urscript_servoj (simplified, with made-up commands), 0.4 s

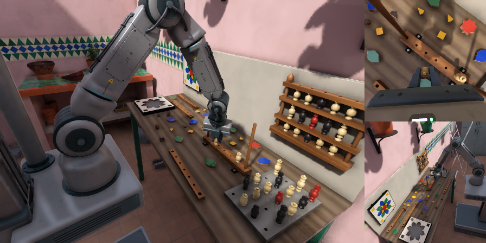R joints 5 36 -4 116 49 21 -89, 568 -18 95, 27 20 -94, 59 -81 0, 21. Torso joints 556. Base. Camera 48 -505 564, 50 73 -48, 83 -56 1
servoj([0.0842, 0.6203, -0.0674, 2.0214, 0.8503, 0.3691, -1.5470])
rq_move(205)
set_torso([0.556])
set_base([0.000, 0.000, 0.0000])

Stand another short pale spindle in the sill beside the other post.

servoj([-0.0660, 0.7190, -0.0861, 1.8868, 0.8192, 0.4005, -1.4862])
rq_move(254)
set_base([0.000, 0.000, -0.0001])
